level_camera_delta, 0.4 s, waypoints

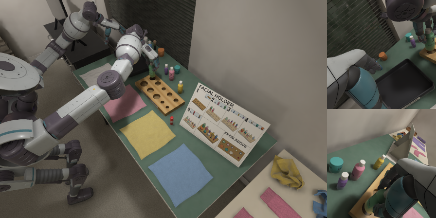R -86 910 1066, 0 100 -1, 77 0 -64, 35, tips 22 28 153, 30 83 155, 6 84 154. L -346 813 1236, 0 100 0, -91 0 -42, 119, tips 22 14 152, 30 -130 154, 6 -130 154. Base. Camera 1054, -1 80 60, 100 1 0

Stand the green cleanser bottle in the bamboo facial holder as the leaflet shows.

R500514499500500500485t501515497i500490497m500496498 L501500499 B500500500
